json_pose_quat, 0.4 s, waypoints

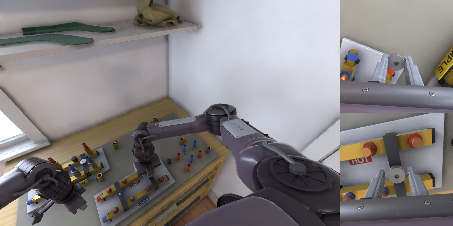R 438 -144 77, 0 0 -100, -10 -100 0, 40. L 477 150 98, 1 0 -100, 94 33 1, 27. Base. Camera 126 -47 764, 61 -43 -67, -57 -82 0
{"right": {"position": [0.438, -0.144, 0.077], "rotation": [0.001, 0.999, -0.049, 0.000], "gripper": 0.040}, "left": {"position": [0.477, 0.150, 0.098], "rotation": [0.004, 0.579, 0.815, 0.001], "gripper": 0.027}, "base": [0.000, 0.000, 0.000]}

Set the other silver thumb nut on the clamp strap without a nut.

{"right": {"position": [0.440, -0.158, 0.102], "rotation": [0.001, 1.000, 0.006, 0.000]}, "left": {"position": [0.456, 0.067, 0.128], "rotation": [0.000, 0.237, 0.972, -0.002], "gripper": 0.000}}
